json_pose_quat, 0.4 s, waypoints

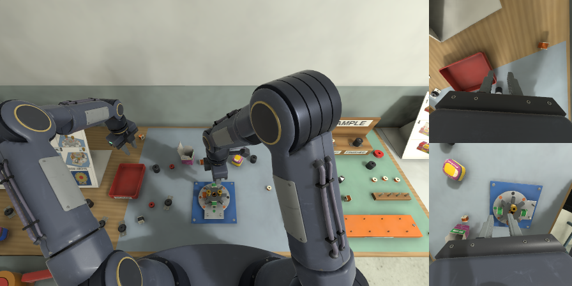R 413 -8 922, 0 0 -100, -99 -17 0, 31. L 558 354 893, 0 0 -100, 88 -47 0, 31. Base. Head 0 52. Camera 49 2 1590, 61 0 -79, 0 -100 0
{"right": {"position": [0.413, -0.008, 0.922], "rotation": [0.000, -0.766, 0.643, 0.000], "gripper": 0.031}, "left": {"position": [0.558, 0.354, 0.893], "rotation": [0.001, -0.858, -0.514, 0.001], "gripper": 0.031}, "base": [0.000, 0.000, 0.000], "head": [0.001, 0.908]}

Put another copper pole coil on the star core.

{"right": {"position": [0.491, -0.132, 0.922], "rotation": [0.002, -0.850, 0.526, 0.000]}, "left": {"position": [0.561, 0.353, 0.894], "rotation": [0.002, -0.855, -0.519, -0.001]}}
